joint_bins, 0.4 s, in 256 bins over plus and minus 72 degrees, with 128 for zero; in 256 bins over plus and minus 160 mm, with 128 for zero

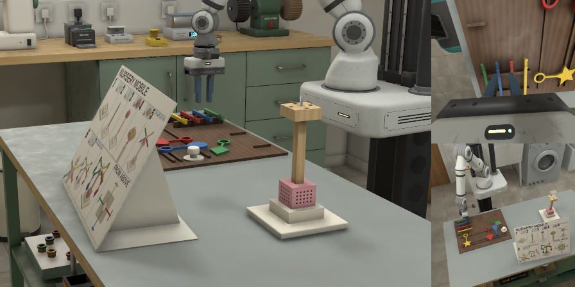R joints 40 29 126 3 24 -128, 386 -266 895, 2 1 -100, 100 -7 2, 24. Torso joints 539. Base. Camera 1359 1547 1338, -47 -84 -27, -87 49 1

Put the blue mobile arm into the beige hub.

141 138 116 125 133 117 55 128 128 128 128
